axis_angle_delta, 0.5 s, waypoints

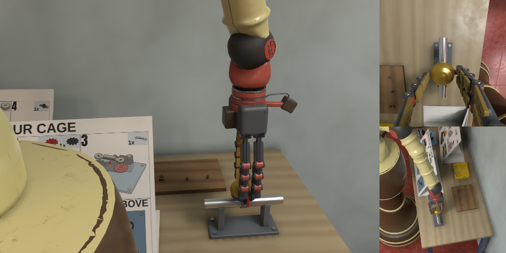R 503 -169 126, 0 0 -100, -86 -52 0, 63. Camera -101 -314 516, 84 37 -40, 40 -92 -2

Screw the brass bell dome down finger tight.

position: 0.0 0.0 -0.1; rotation: -0.01 -0.01 1.00 21.6; gripper: 5.0
